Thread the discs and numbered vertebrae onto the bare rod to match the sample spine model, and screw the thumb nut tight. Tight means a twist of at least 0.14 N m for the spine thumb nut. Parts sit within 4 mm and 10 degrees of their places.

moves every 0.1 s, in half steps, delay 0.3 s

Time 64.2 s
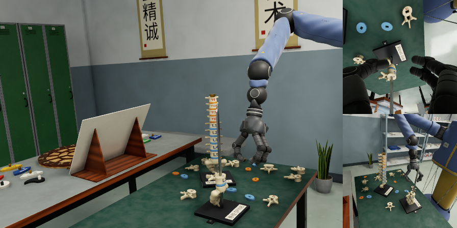C510 R567606537479593470556486419051t500463661i515536663m485536662e643470636

R505532515498460501500
R505532515498460501500e491528505
R505534515498462501500e495548512
R504534513498462501500e493548511
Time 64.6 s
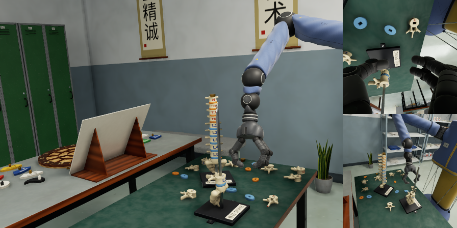C510 R569613541489592464577485438051t500463661i515536663m485536662e643473637

R504536513498462501500e484532501
R500536513499460502500e475526493
R501540510499460502500e479544500
R501542510499462502500e476544497
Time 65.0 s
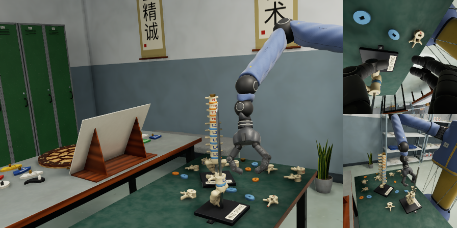C510 R570621544499592460591485463051t500463661i515536663m485536662e640481638

R502544512499462502500e467532487
R499540509499466502500e469534489
R499534504498472501500e477544494
R501524502500480500500e485534498
